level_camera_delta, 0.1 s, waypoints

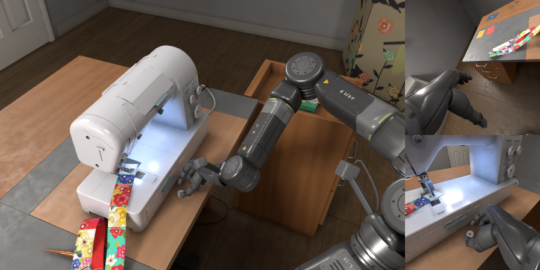R -52 780 667, -59 80 -10, -21 -3 98, 18, tips 15 24 124, 15 70 125, 6 44 74, -10 40 66, -22 39 60. L 154 530 229, 0 100 0, 93 0 36, 96, tips 15 12 123, 21 -106 124, 4 -106 125, -13 -107 122, -28 -104 102. Camera 1563, 0 66 75, 100 -1 0

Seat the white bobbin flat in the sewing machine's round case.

R498516500500503500497t500503500i500497500m500500501r500500500l500500500 L500500500500500500500
